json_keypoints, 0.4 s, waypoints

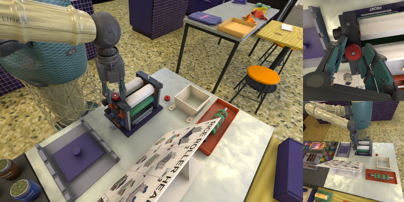R 610 -134 1035, 0 0 -100, 62 78 0, 38. Base. Camera 914 -418 1432, -32 60 -73, 86 51 5
{"arm": {"points": [610.0, -133.7, 1154.5, 592.1, -156.5, 1034.6, 627.8, -111.3, 1034.5]}, "base": [0.0, 0.0, 0.000]}

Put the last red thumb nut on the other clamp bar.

{"arm": {"points": [614.9, -123.2, 1176.9, 594.9, -148.8, 1056.9, 635.0, -98.2, 1056.8]}, "base": [-0.1, 0.0, 0.001]}
